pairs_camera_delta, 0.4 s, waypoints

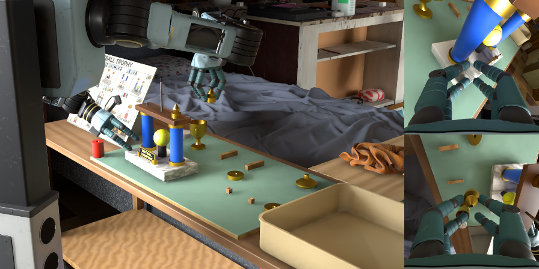R 15 -116 1744, 1 95 31, -84 18 -52, 22, tips 19 -19 131, 19 19 131, -19 13 129, -19 -15 130. L -213 21 1789, 80 58 -18, -8 -19 -98, 5, tips 19 11 131, 19 -10 131, -19 -11 131, -19 11 131. Base. Camera 654, 0 -95 -31

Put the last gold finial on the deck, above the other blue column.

R: position x=-114 y=-52 z=+11 rotation rx=-0.1 ry=-1.7 rz=-0.3 grip=-16 thumb thumb_x=+0 thumb_y=+10 thumb_z=-3 index index_x=+0 index_y=-15 index_z=-5 middle middle_x=+0 middle_y=-8 middle_z=-3 ring ring_x=+0 ring_y=+8 ring_z=-3 | L: position x=+0 y=+4 z=+2 rotation rx=+0.0 ry=-0.1 rz=+0.0 grip=+1 thumb thumb_x=+0 thumb_y=+0 thumb_z=+0 index index_x=+0 index_y=+0 index_z=+0 middle middle_x=+0 middle_y=-19 middle_z=+4 ring ring_x=+0 ring_y=+0 ring_z=+0 | base forward=+0 left=+0 turn_left=+0.0
